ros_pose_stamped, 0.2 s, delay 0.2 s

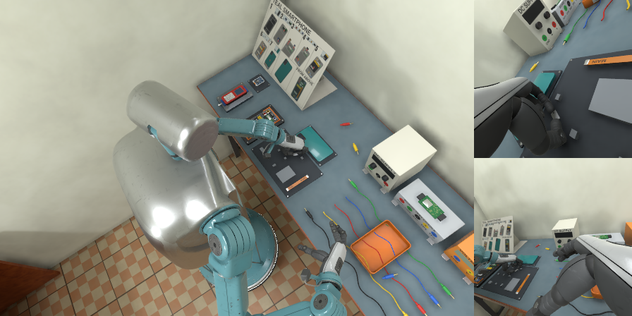R 268 -325 226, 0 82 -57, 100 0 0, 96, tips 15 -12 123, 21 106 124, 4 106 125. L 444 29 -4, 3 -2 -100, -85 53 -3, 7, tips 17 -31 106, 18 -62 108, 6 -44 67. Base. Camera 98 -472 1224, 10 46 -88, 84 -52 -17
right_pose: {position: {x: 0.2675, y: -0.3250, z: 0.2262}, orientation: {x: -0.627, y: -0.627, z: -0.326, w: 0.328}}
right_gripper: {position: 0.0960}
right_thumb: {thumb_x: 0.0150, thumb_y: -0.0121, thumb_z: 0.1231}
right_index: {index_x: 0.0212, index_y: 0.1056, index_z: 0.1242}
right_middle: {middle_x: 0.0040, middle_y: 0.1063, middle_z: 0.1253}
left_pose: {position: {x: 0.4436, y: 0.0285, z: -0.0041}, orientation: {x: -0.486, y: 0.874, z: -0.015, w: 0.009}}
left_gripper: {position: 0.0072}
left_thumb: {thumb_x: 0.0172, thumb_y: -0.0309, thumb_z: 0.1062}
left_index: {index_x: 0.0178, index_y: -0.0619, index_z: 0.1079}
left_middle: {middle_x: 0.0064, middle_y: -0.0443, middle_z: 0.0672}
base: {forward: 0.0000, left: 0.0000, turn_left: 0.000}

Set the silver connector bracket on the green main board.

right_pose: {position: {x: 0.2677, y: -0.3250, z: 0.2262}, orientation: {x: -0.627, y: -0.627, z: -0.326, w: 0.328}}
right_thumb: {thumb_x: 0.0150, thumb_y: -0.0120, thumb_z: 0.1231}
left_pose: {position: {x: 0.4444, y: 0.0289, z: 0.0156}, orientation: {x: -0.486, y: 0.874, z: -0.015, w: 0.009}}
left_gripper: {position: 0.0043}
left_thumb: {thumb_x: 0.0172, thumb_y: -0.0323, thumb_z: 0.1050}
left_index: {index_x: 0.0187, index_y: -0.0592, index_z: 0.1064}
left_middle: {middle_x: 0.0064, middle_y: -0.0445, middle_z: 0.0669}
base: {forward: 0.0000, left: -0.0001, turn_left: 0.000}
